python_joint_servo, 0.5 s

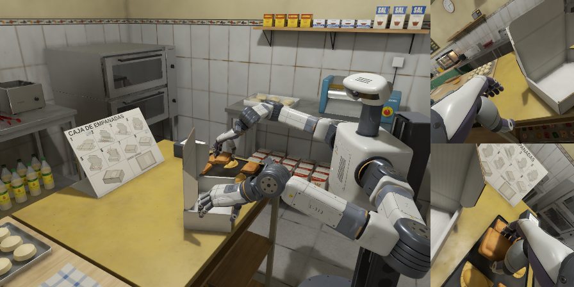R joints 100 39 -85 106 64 -96 84, 579 -160 992, 0 0 -100, 94 -35 0, 62, tips 16 7 124, 21 85 126, 4 85 125, -12 84 122, -27 83 109. L joints 107 75 -90 102 93 -53 19, 590 342 1044, 20 -23 -95, -95 20 -25, 70, tips 15 -4 124, 21 -90 125, 4 -89 125, -12 -90 122, -27 -89 109. Torso joints 583. Base. Camera 574 1088 1568, 3 -92 -38, -100 -4 1
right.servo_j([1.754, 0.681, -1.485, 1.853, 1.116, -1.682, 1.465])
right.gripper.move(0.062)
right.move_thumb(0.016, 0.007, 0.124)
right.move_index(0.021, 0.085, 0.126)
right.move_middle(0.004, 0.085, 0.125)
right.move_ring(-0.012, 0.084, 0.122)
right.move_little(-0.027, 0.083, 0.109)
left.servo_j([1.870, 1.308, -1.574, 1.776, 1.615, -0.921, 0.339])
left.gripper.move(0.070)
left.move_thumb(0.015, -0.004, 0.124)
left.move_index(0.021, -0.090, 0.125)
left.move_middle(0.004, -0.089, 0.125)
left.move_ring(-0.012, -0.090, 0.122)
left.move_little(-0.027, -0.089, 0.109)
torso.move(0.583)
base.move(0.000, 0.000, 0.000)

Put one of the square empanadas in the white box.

right.servo_j([1.760, 0.460, -1.454, 1.823, 1.147, -1.625, 1.401])
right.gripper.move(0.048)
right.move_thumb(0.015, 0.020, 0.124)
right.move_index(0.021, 0.079, 0.126)
right.move_middle(0.004, 0.080, 0.125)
right.move_ring(-0.012, 0.082, 0.122)
left.servo_j([1.867, 1.311, -1.576, 1.779, 1.613, -0.916, 0.338])
left.move_middle(0.004, -0.090, 0.125)
torso.move(0.585)
